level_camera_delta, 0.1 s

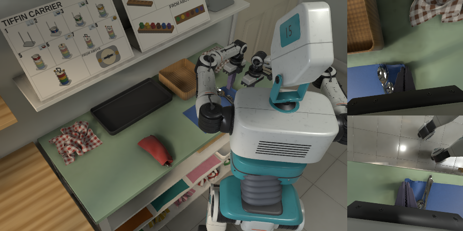R 401 1148 1173, -6 100 -4, -76 -7 -65, 2. L 319 1148 1269, -5 100 -4, 76 7 65, 2. Base. Camera 1942, 0 74 67, 100 0 0

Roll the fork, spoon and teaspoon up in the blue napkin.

R499498499500500500502 L500498500500500500498 B500500500
